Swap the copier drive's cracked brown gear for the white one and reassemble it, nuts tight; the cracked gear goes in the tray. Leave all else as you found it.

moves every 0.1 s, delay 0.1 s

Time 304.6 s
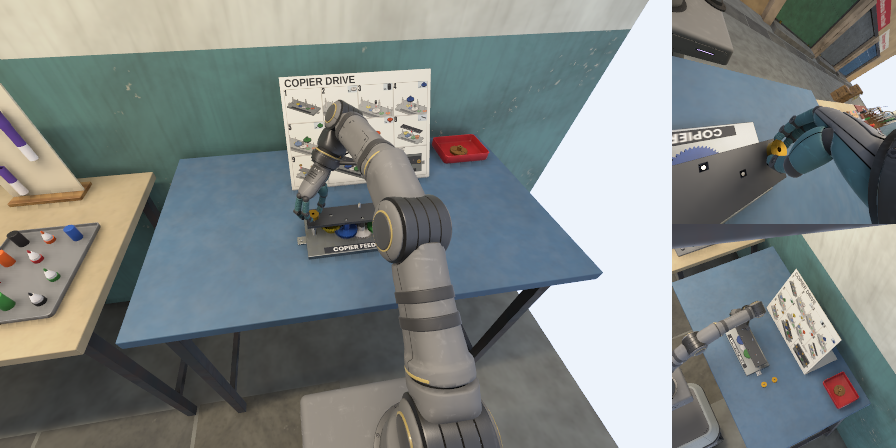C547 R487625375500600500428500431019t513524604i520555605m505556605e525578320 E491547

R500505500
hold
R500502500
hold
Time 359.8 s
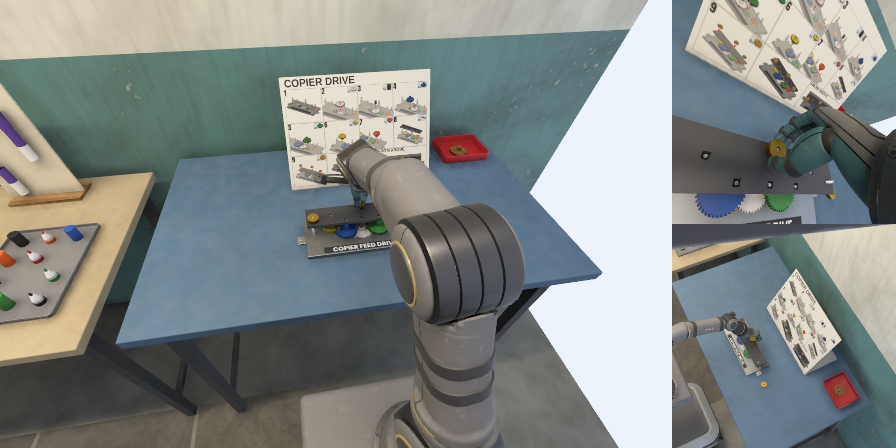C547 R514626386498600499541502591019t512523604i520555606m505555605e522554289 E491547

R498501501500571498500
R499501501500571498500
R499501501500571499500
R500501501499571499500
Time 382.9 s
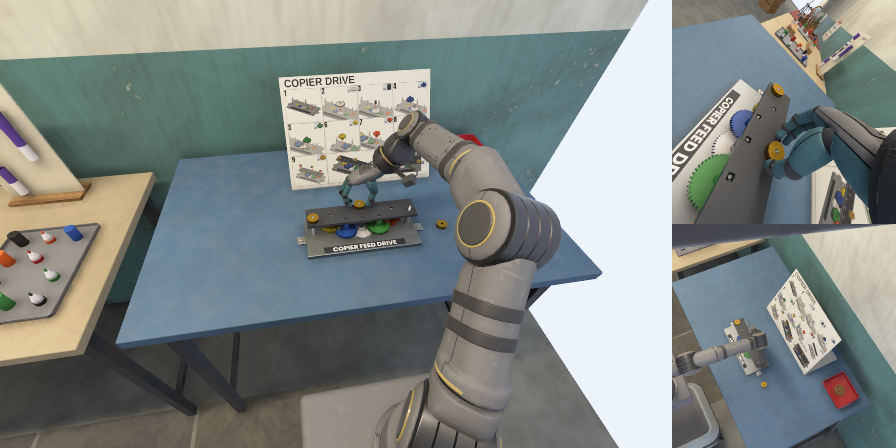C547 R514626386500600501400500498032t512517604i520562605m506562605e549570312 E491547

R500502499499469500500
hold
hold
hold
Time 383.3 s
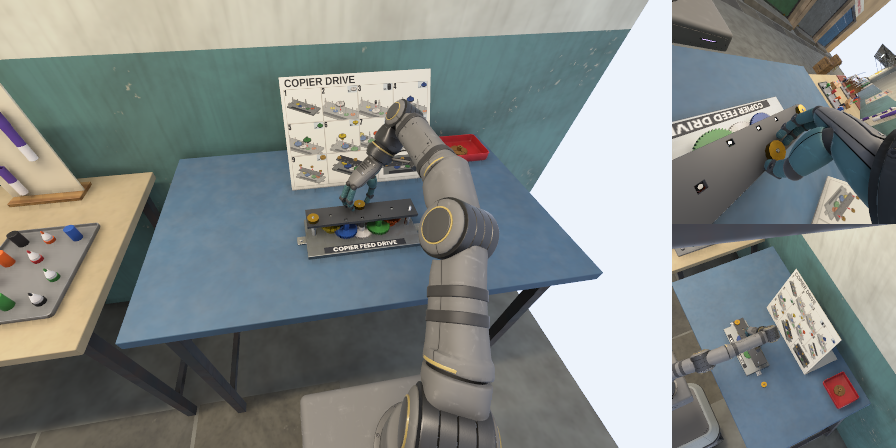C547 R514627386500600500412500452032t512517604i520562605m506562605e544584324 E491547

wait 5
R500500500500501500500t500504500i500497500m500496500
R500500501500502500500t500505500i500491500
R500500500500506500500m500496500
R501499500500510500500t500499500i500496500m500496500
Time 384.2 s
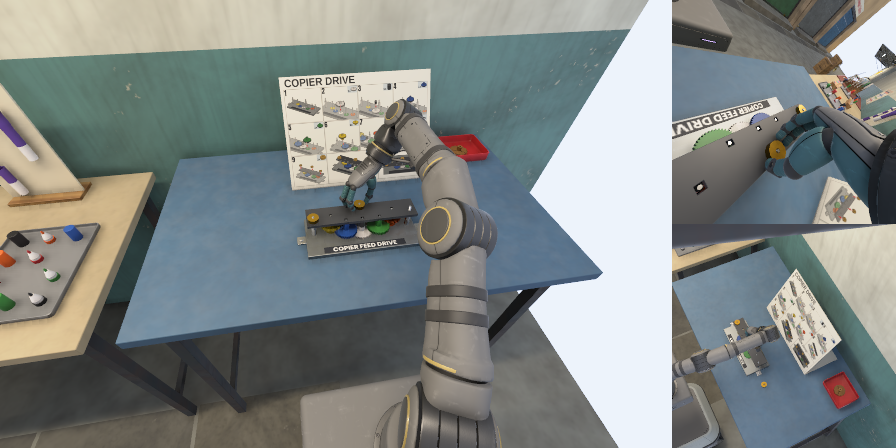C547 R514627386500600500412500453027t512519604i520559605m506559605e544584324 E491547

R501499500501517500500i500501500m500496500
R501499500500525500500t500501500i500501500m500501500
R501499500500541500500t501509498i500497499m500499499
R501499499500557500500t501514497i499493499m500496499
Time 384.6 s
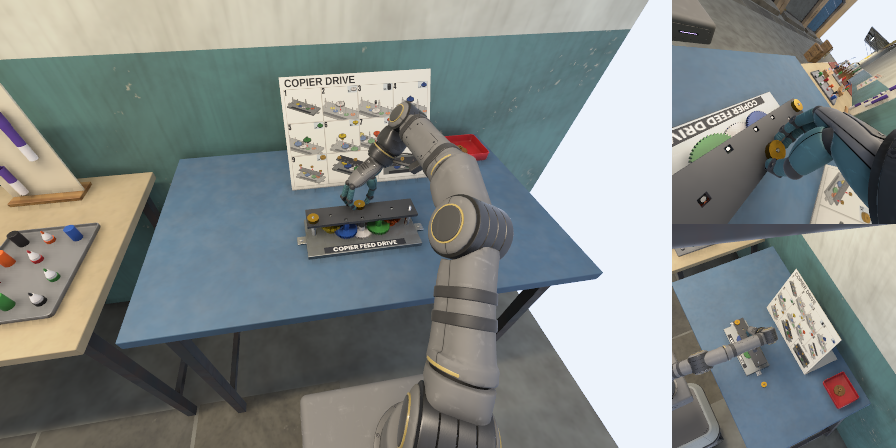C547 R514627386500600500405500468025t512519604i520556605m506556605e547579320 E491547

R500499499500568500500t501512497i499494499m500496499
R499499499500572500500t502513497i499494499m500496499
R499499501500573500500t503514496i499494498m499495498
R499499502501572500500t503516496i499494498m499494498
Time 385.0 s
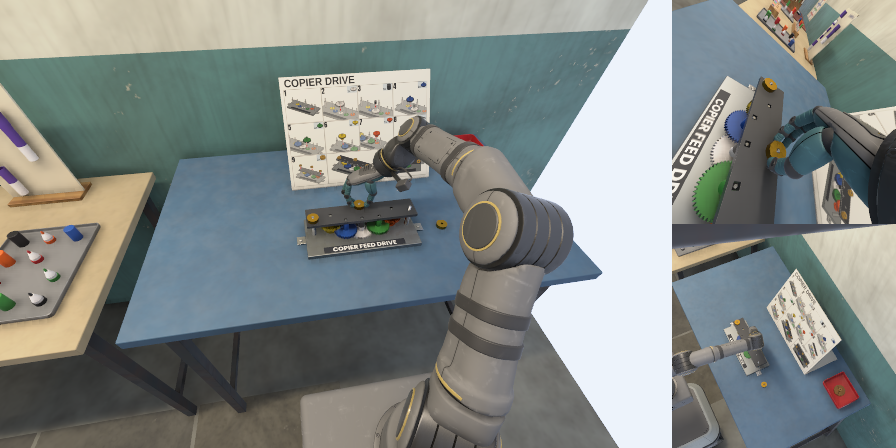C547 R514627386500600500407501535021t511522604i520554605m506555605e548563304 E491547

R499499502501567500500t503517495i499493498m499493497
R500498502501561500500t503517495m500493497
R500499502501557500500t503518495i499491498m500491497
R500499501501556500500e467496488
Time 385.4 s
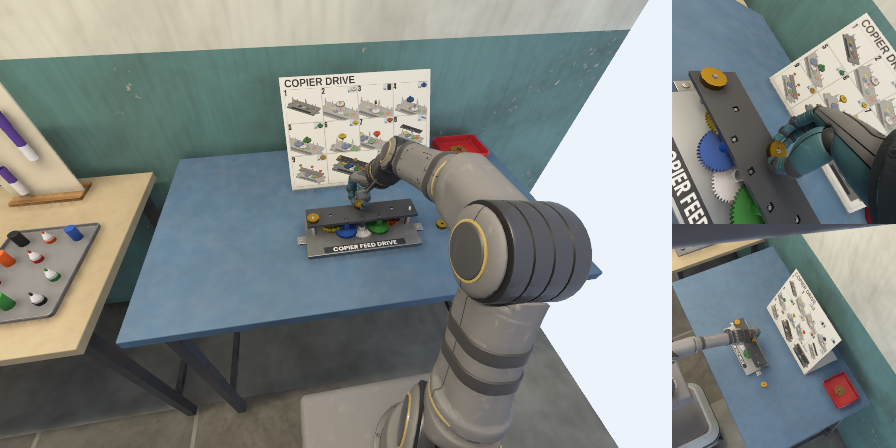C547 R514627386500600499459501591020t512522604i520554605m505555604e537554291 E491547

R500499501501556500500
R500499500501560500500e466504503
R500500500500566500500
R500500500500571499500
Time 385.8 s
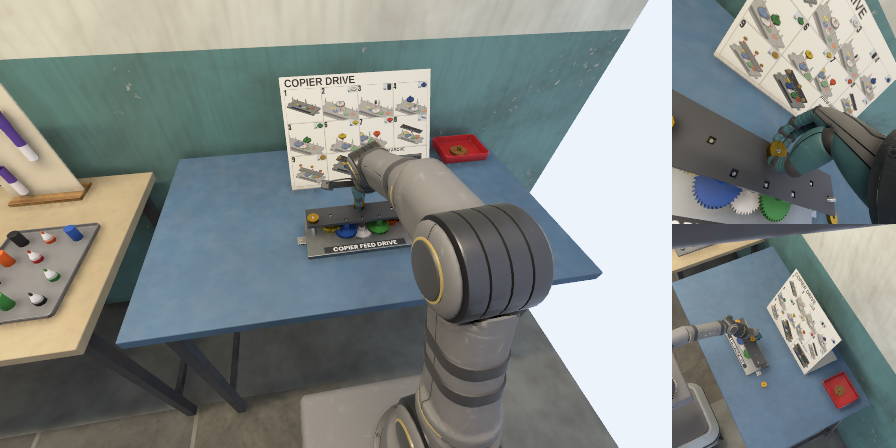C547 R514627386499600499521501598019t512523604i521554605m505556605e527553288 E491547

R500500500500573498500
R500500499500574498500
R500501499500574499500
R500501499500574499500
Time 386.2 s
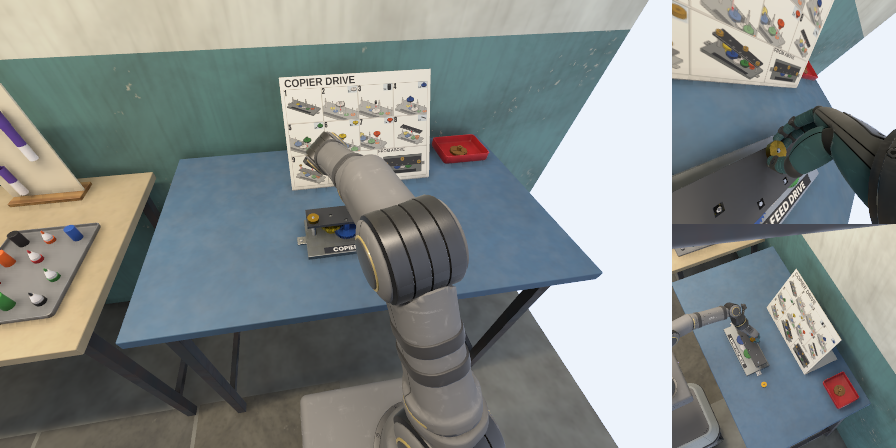C547 R514627387499600500585501552019t512523604i521554606m505556605e515560297 E491547

R500500499499573500500
R500501499499556500500
R500501498499533500500
hold
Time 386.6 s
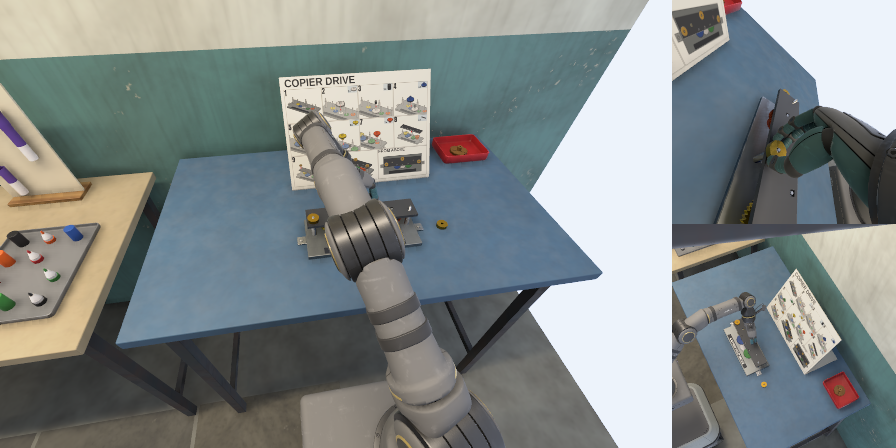C547 R514627387500600501598500481019t512523604i521554606m505556605e509578315 E491547

Ri498490496
R499500499
hold
hold
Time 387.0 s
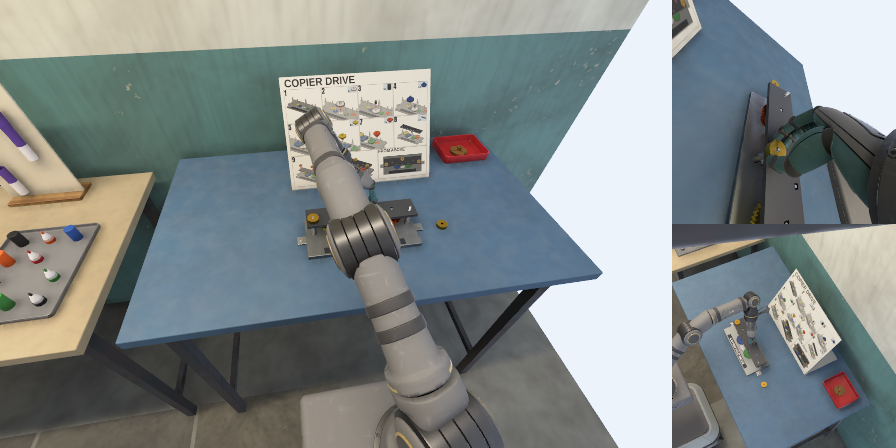C547 R514627386500600501593500463019t514523604i521554605m505555605e509582317 E491547

hold
R500499500500500500500
hold
hold
hold
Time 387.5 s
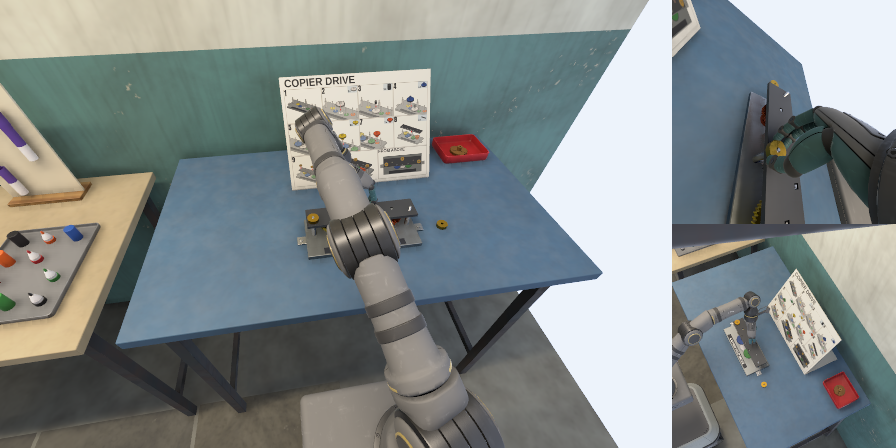C547 R514627386501600500593500462019t513523604i521554605m505555605e509582318 E491547

R500499500500500500500
hold
Rt500517495
hold
Rt500514496i498492498m500492497
R500500499500497501500t500506499i499497499m500497499
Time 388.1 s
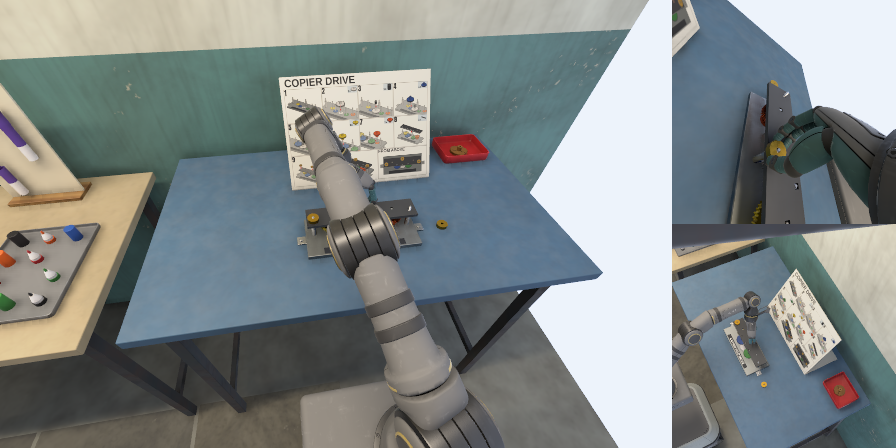C547 R514627386501600500592500462019t513523604i521554605m505555605e509582318 E491547

R499500499500493501500t501500500i500501500m500501500
R499500499500484501500t500499500
R499500499500474500500t500498500i500501500m500502500
R500499499500458500500t499498500i500501500m500502500
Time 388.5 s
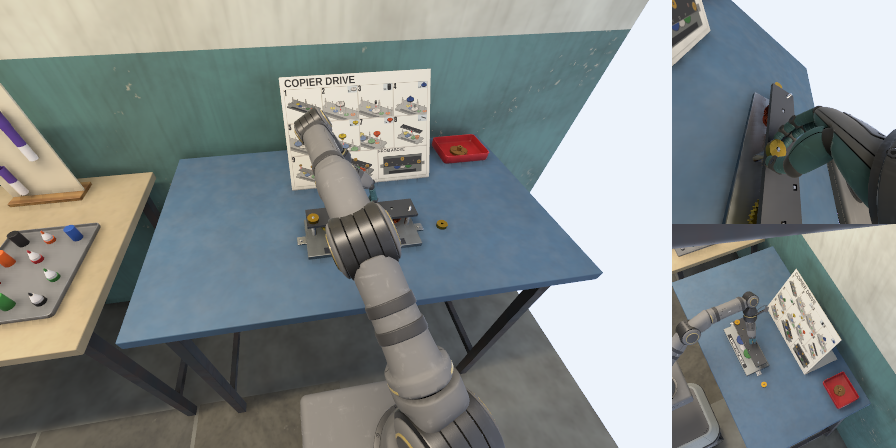C547 R514627386500600500596500471023t514521604i521556605m505557605e509580316 E491547

R500499499500443500500t500496500i500504500m500504500
R500498499500432500500t500496500i499505500m500504500
R501499499501428500500t500497500i499505499
R501499499501427500500i499502500m500501500
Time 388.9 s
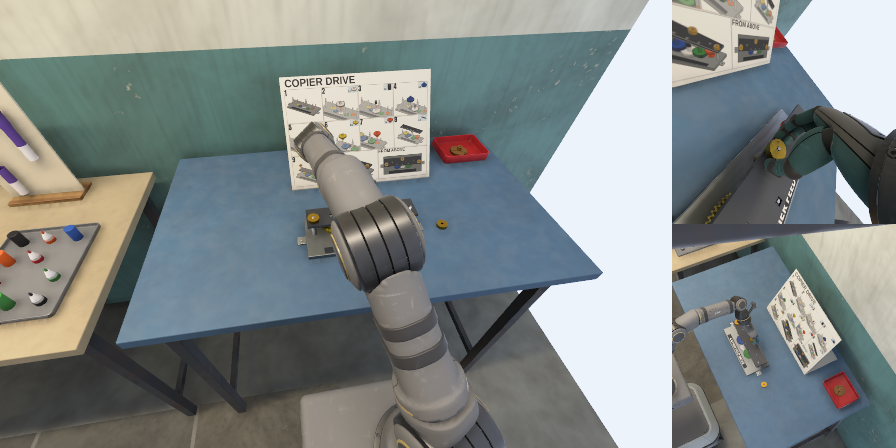C547 R514627386499600500594501533031t513518604i521561605m505561605e511565303 E491547

R502499500501427500500
R501499501500430500500
R501498502500434500500e536487483
R501499503501438500500
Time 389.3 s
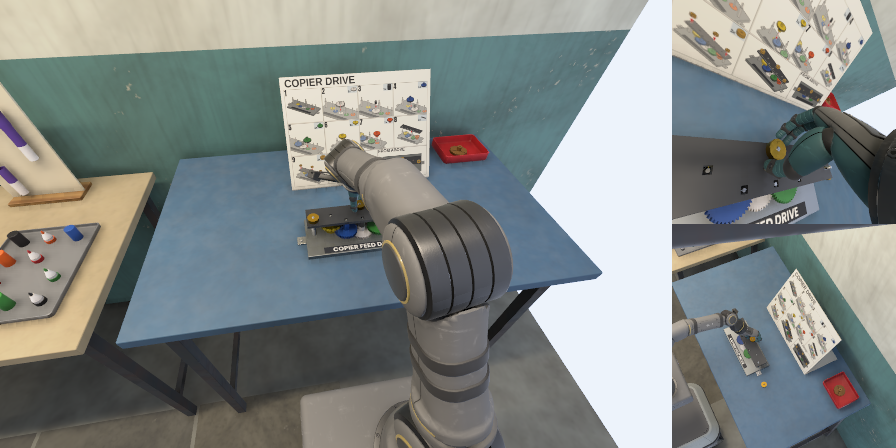C547 R514627386500600499540501592033t513517604i520562605m505562605e522555290 E491547

R502498503501442500500e535498501
R501498503501444501500
R501499502500443501500
R500499501500439502500
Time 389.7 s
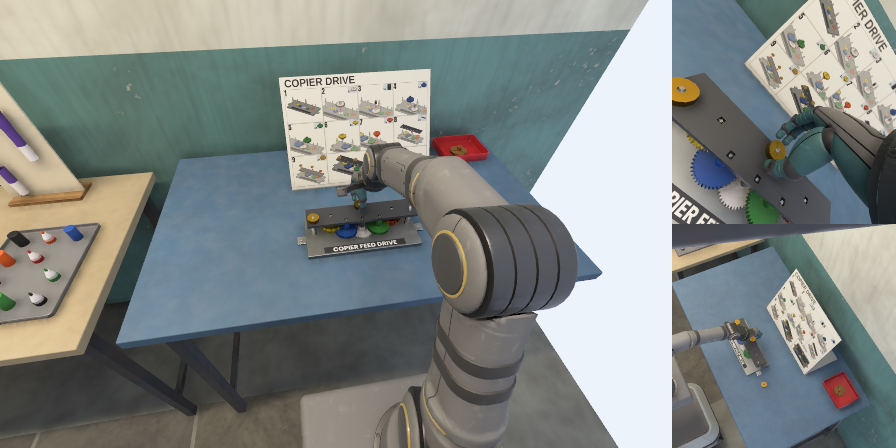C547 R514627386501600499475501597033t513517604i520562605m505562605e533553289 E491547

R500499501500434502500
R500499500500431503500
R501499501500428503500
R501500500500427502500
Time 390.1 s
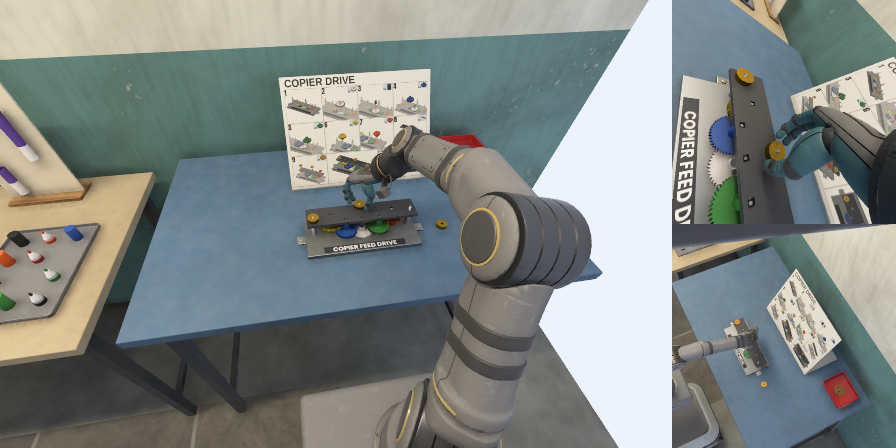C547 R514626386502600500416501554033t513517604i520562605m505562605e544558298 E491547

R502501501500426502500
R501501500500427501500
R501502500499440500500
R500502499499462500500
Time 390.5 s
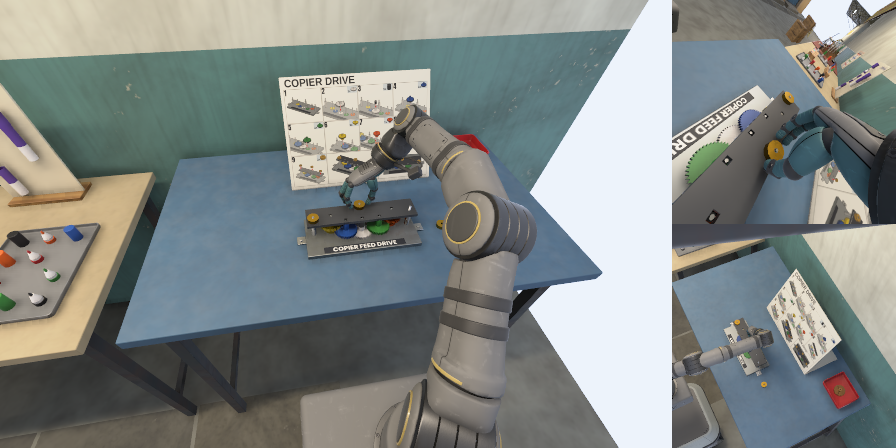C547 R514626386499600501404500474033t513517604i520562605m505562605e548574316 E491547

hold
hold
hold
hold
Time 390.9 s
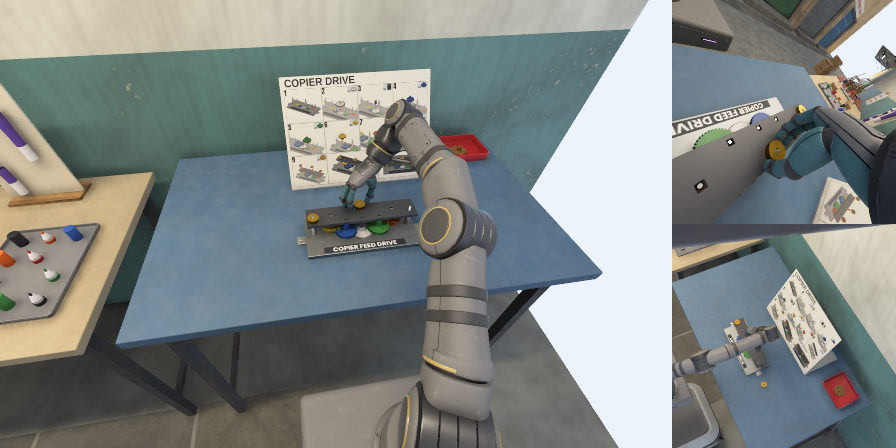C547 R514627386500600500412500452033t513517604i520562605m505562605e544584324 E491547

R500500500500501500500t500505500i500494500m500495500
R501499500500503500500
R501499500500506500500t499505500i500494500m500495500
R501499500500510500500t499499500i500495500m500495500
R500500500500517500500t500504499i500498499m500499499
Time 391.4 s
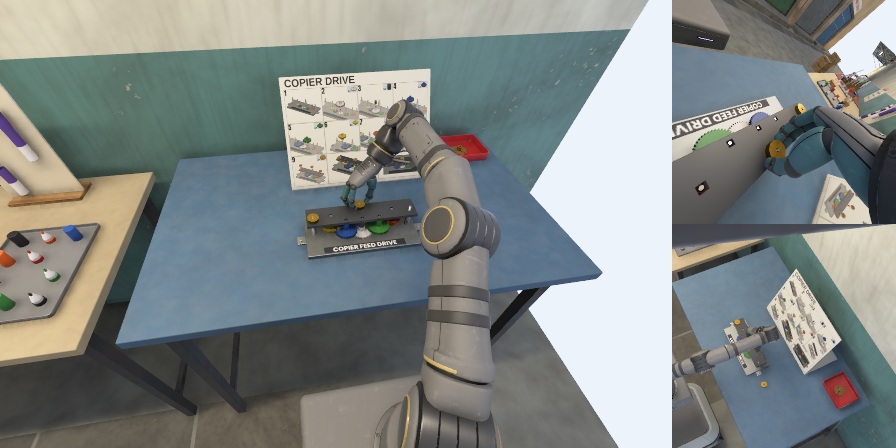C547 R514627386500600500411500455024t513520605i520556606m505557605e544584323 E491547

R500500500500525500500t501510498i499496499m500497499
R501499500500541500500t501514496i499496498m500496498
R501499500500556500500t501513497i499495499
R500498499500568500500t501514497i499493498m500494498
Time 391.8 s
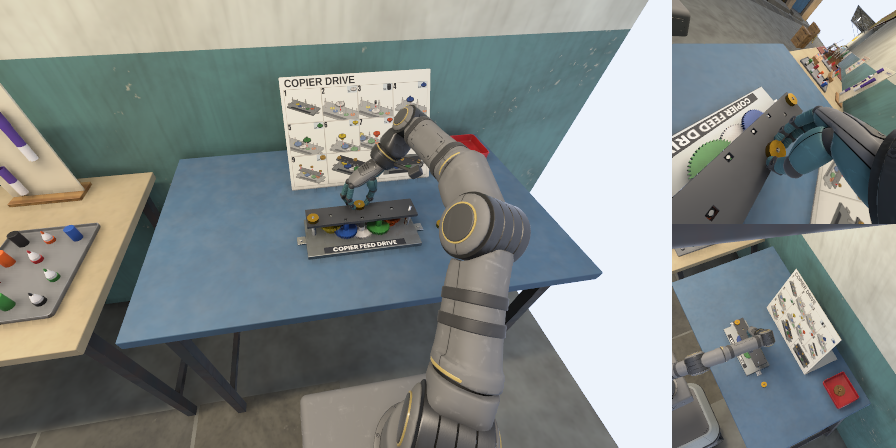C547 R514627386500600500401500486021t513522604i520555605m505556605e548576317 E491547

R499498500500572500500m500493498
R499498501500574500500t502515496i499492498
R499499502500573500500t503517495m499492497
R499499502501568500500t503519494i499492498m499491497
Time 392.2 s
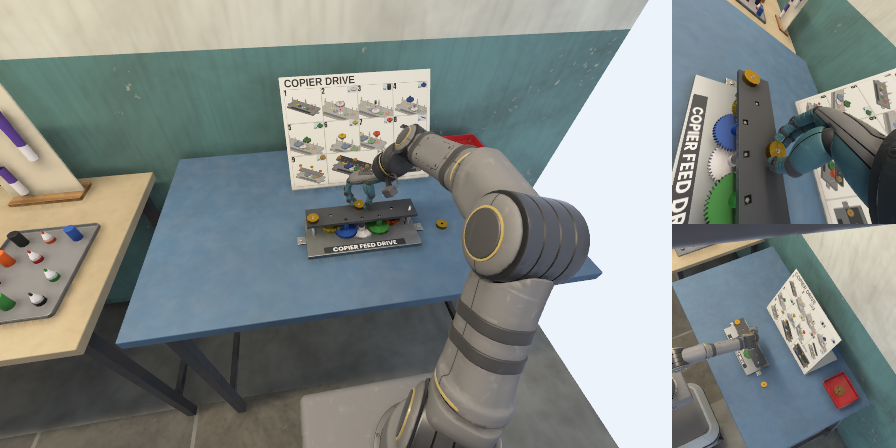C547 R514627386500600499422501563020t512522604i520554605m506555605e546560300 E491547

R499498502501561500500
R499498502501556500500
R500499501500555500500e468496489
R500499501500555500500
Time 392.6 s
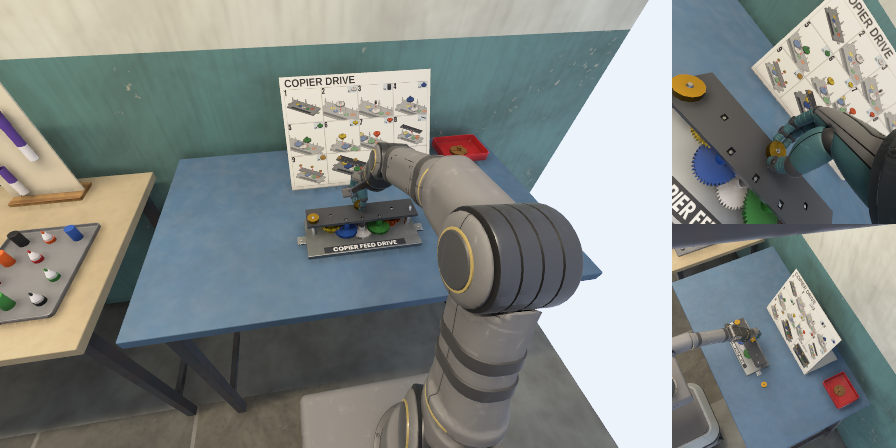C547 R514627387500600499482501598019t512522604i520554605m505555605e535553290 E491547

R500499500501560499500e466504503
R500499500501565498500
R500499500501571498500
R500500500500573498500
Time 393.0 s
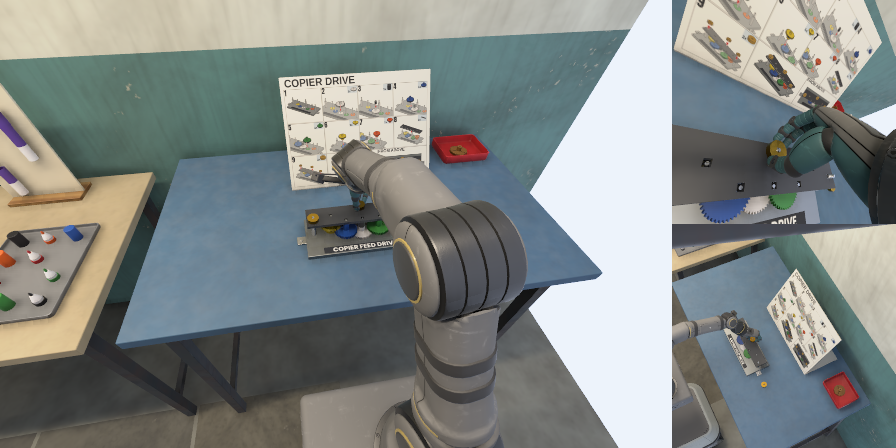C547 R514627386498600499548501588019t512523604i521554605m505556605e524554289 E491547

R500500500500574498500
R500500500499573498500
R500500500499573499500t503517495i498491497m500490496
R500500499499572500500
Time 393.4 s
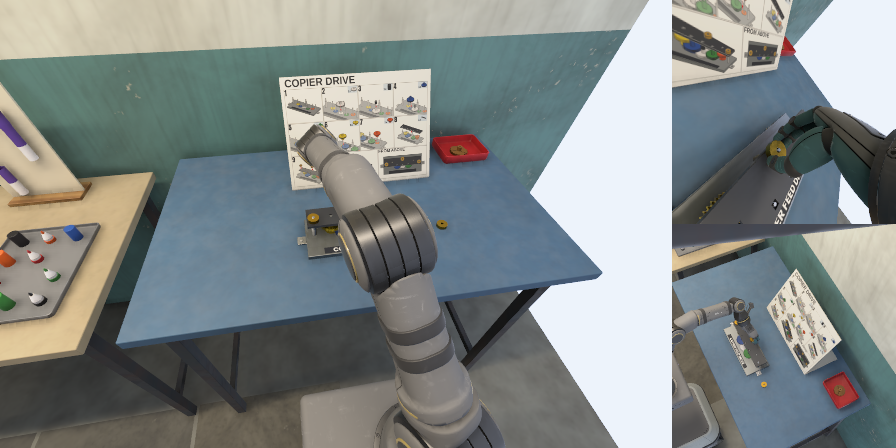C547 R514627387499600500597501523019t512523604i521554605m505556605e513563301 E491547

R500500499500556500500
R500500499499533499500
hold
R500500499499503500500
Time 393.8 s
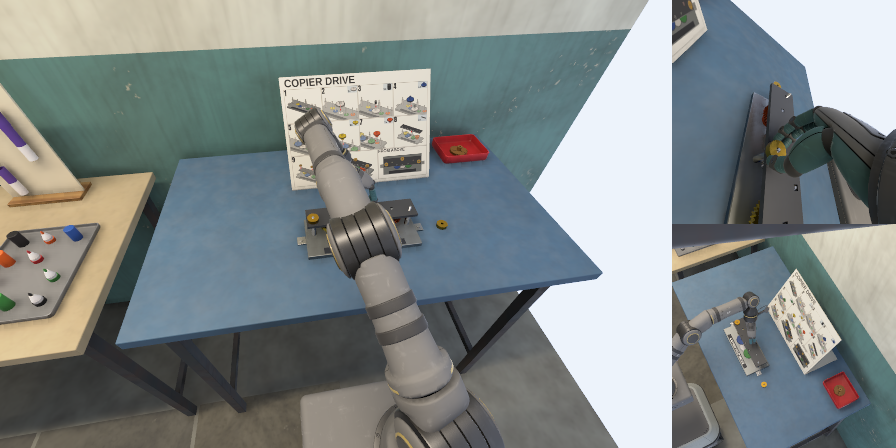C547 R514627386500600500593500465019t513523604i520554605m506555605e509580317 E491547

hold
hold
R500500500500497500500t501512497i499494498m499494498
R500499500500492500500t500503500i500499500m500499500
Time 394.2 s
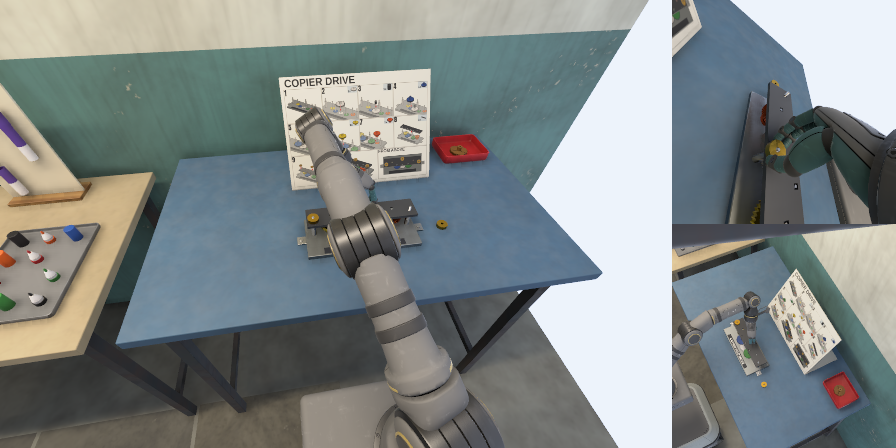C547 R514627386500600500593500463019t514523604i520554605m506555605e509582318 E491547

R499499500500483500500t500499500i500501500m500501500
R499499500500471500500t500499500i500501500m501502500
R500499500501455500500t499498500i500502500m500502500
R500499499501441500500t499497500i500502500m500502500
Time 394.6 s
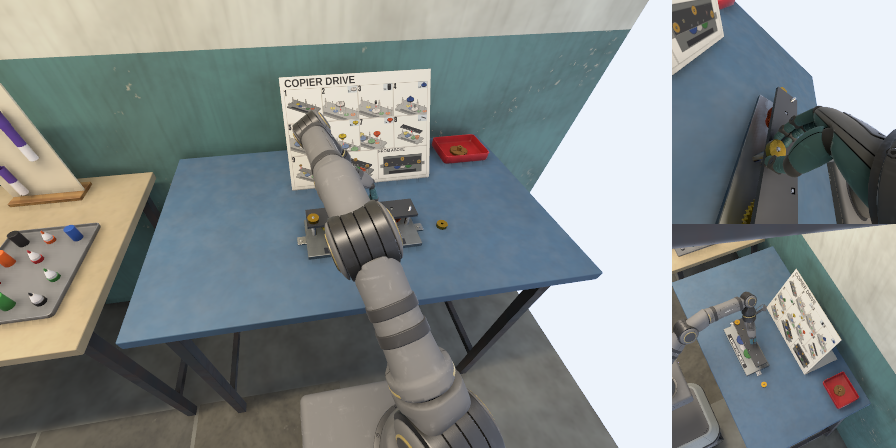C547 R514627386500600500599500483024t514521605i521557606m506557606e508577314 E491547

R500499498500432500500t499495500i499505500m500504500
R500499498500428500500t499497500m500504500
R501499499500427500500
R502499501500427500500m500501500
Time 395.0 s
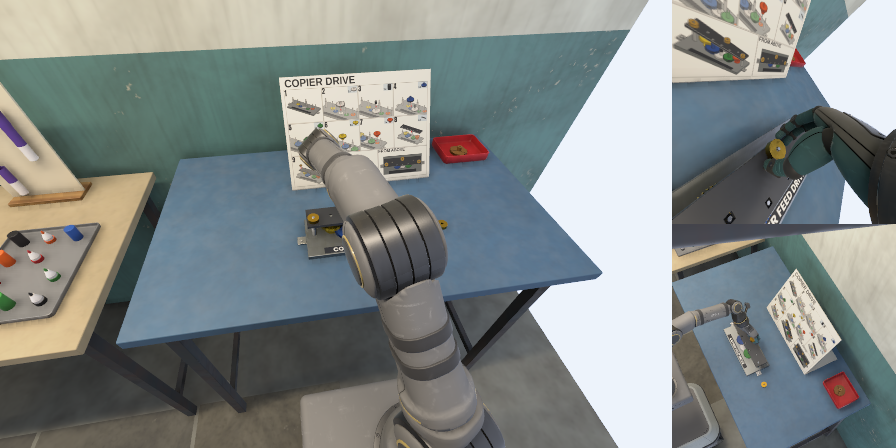C547 R514627386500600500583500555032t513517605i520561606m506562606e514561299 E491547

R501499501500430500500
R501499502500434501500e536489484
R501499503501439501500
R502498503501443501500e535499503
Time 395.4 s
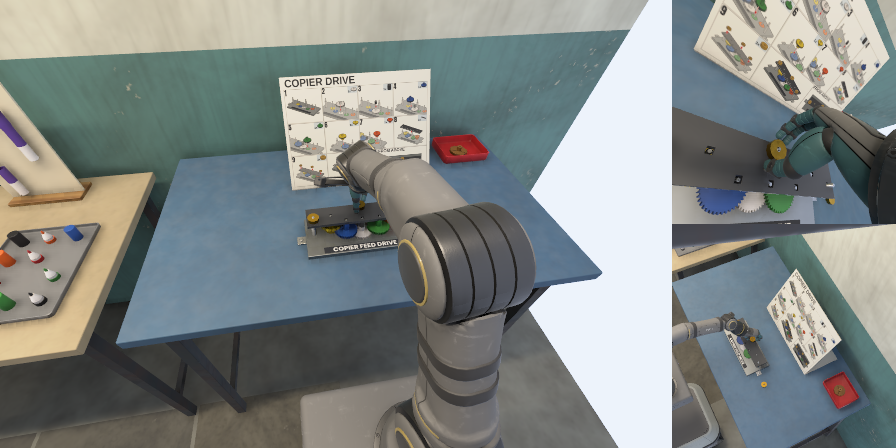C547 R514627386500600499519501598033t513517605i520562606m506562606e525553289 E491547

R501498503501445500500
R501499502500442501500
R500499501500437502500
R500500501500431503500
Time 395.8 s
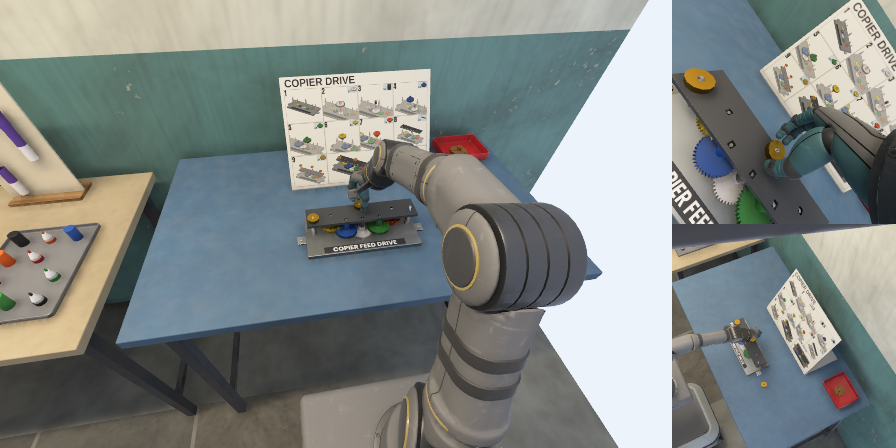C547 R514627386502600499456502590033t513517605i520562606m506562606e536554290 E491547

R501499501500428503500
R501499501500426502500
R502500501499426502500
R501501500499427501500
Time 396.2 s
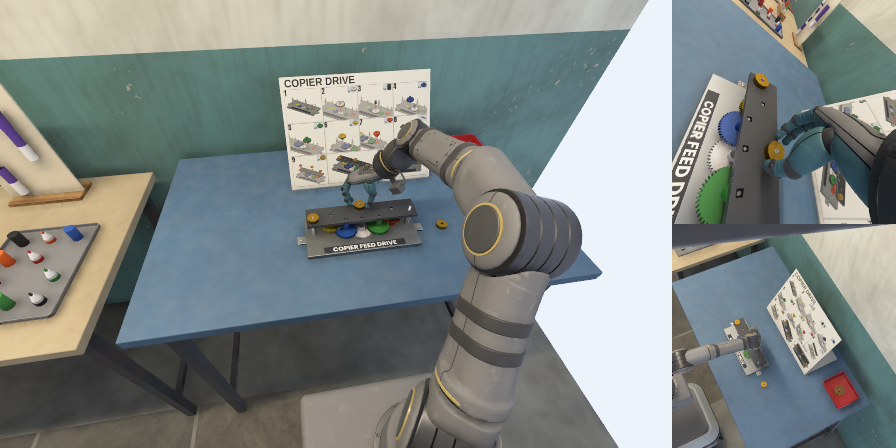C547 R514626386501600501404501529033t513517605i520562606m506562606e547562303 E491547

R500502500499429501500
R500502499499446501500
R500502499499469500500
hold
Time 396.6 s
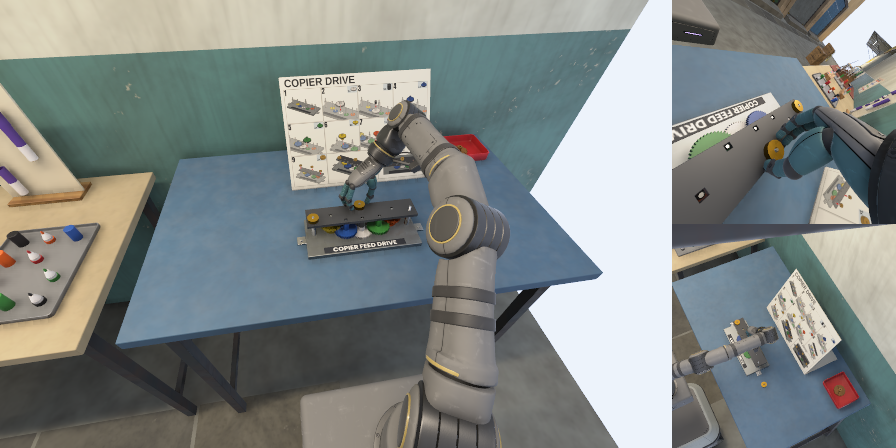C547 R514627386500600500410500457033t513517605i520562606m506562606e546581321 E491547

hold
R501499500500500500500
hold
Rt500505500i500494500m500495500
R500500500500501500500t500506500m500494500
R500500500500503500500t500506500i500494500m500494500
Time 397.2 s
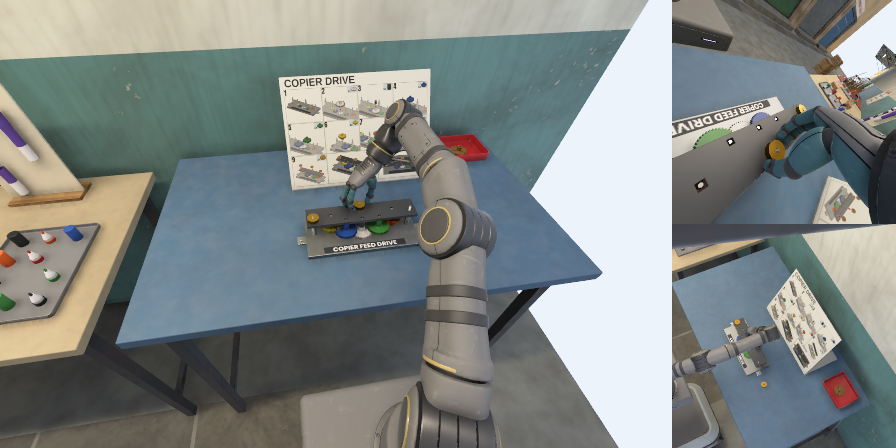C547 R514627386500600500412500452031t513518605i520561606m506561606e543585324 E491547

R500500500500507500500t499500500i500494500m500494500
R501499500500512500500t500505499i500497499m500498499
R501499500500519500500t501512497i499495498m500496498
R501499500500529500500t502519494i499493497m499493496
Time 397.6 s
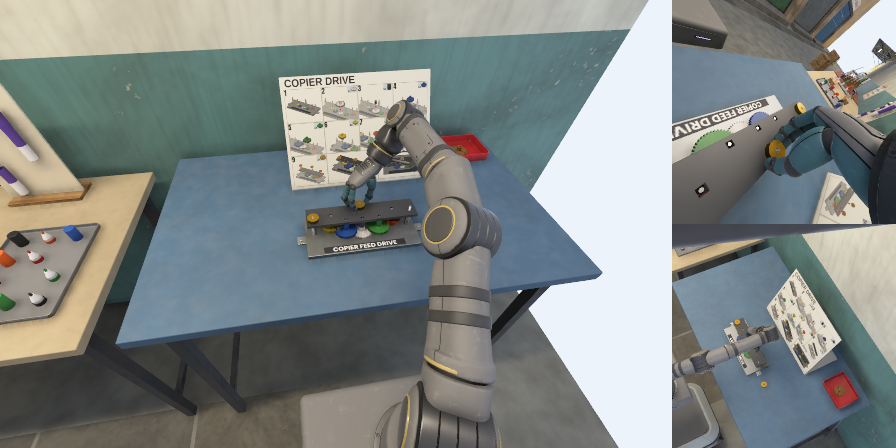C547 R514627386500600500409500458023t513520605i520555606m506555606e545583323 E491547

R501499500500542500500i499492497
R501499499500552500500t502518494i499490497m499491496
R500499499500558500500t501518494
R500498500501560500500t501519494
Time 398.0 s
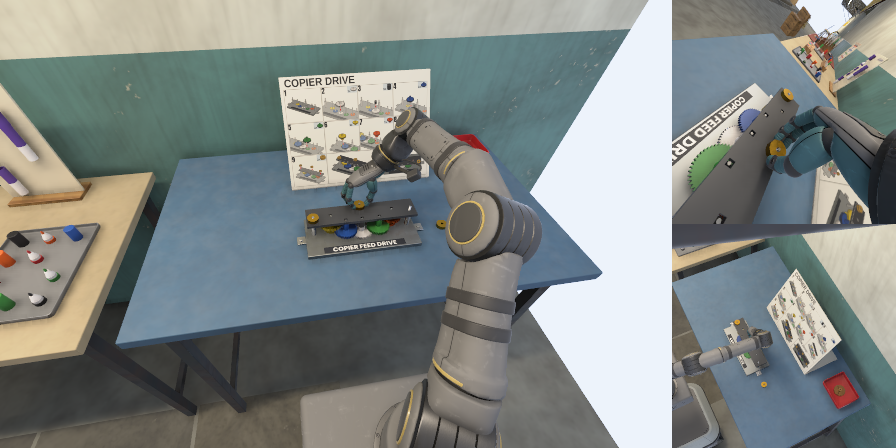C547 R514627386500600500400500497020t513523604i520555605m505555605e549571313 E491547

R499498500501561500500t502521493i498490497m500489496
R500498501501562500500t503523492i498490497
R500499501500562500500i498489497
R500499501500560500500t504524491m500488495
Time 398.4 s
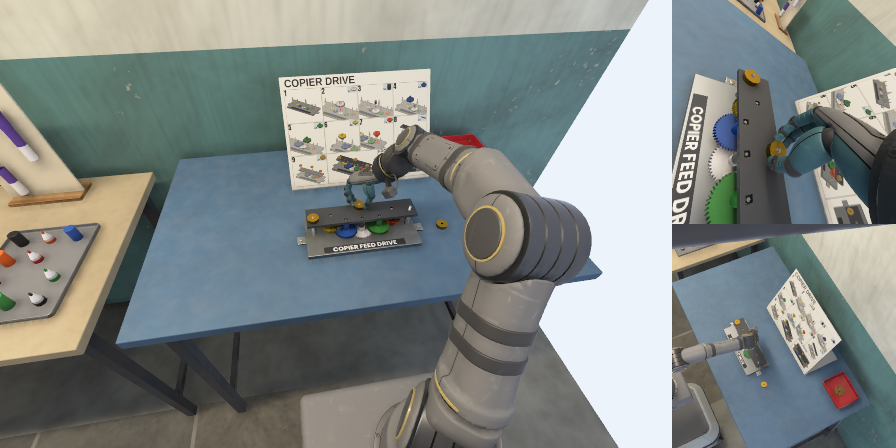C547 R514627386501600500421501562019t512523604i520554605m505555605e544558298 E491547

R500499501500558500500
R500499501501555501500
R500499501501555501500e469497490
R500499501501556500500
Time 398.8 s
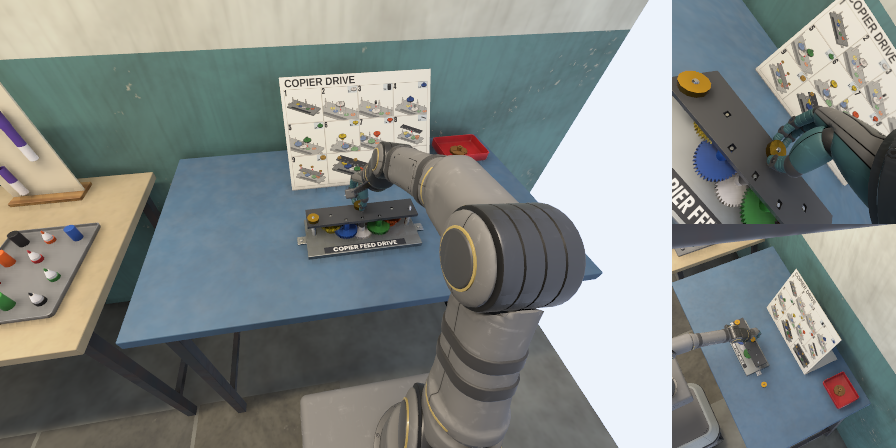C547 R514627386500600499477501597019t513524604i521554605m506556605e534553289 E491547

R500499501501555499500
R501499500501552499500
R501499500501549499500
R501499500500547499500
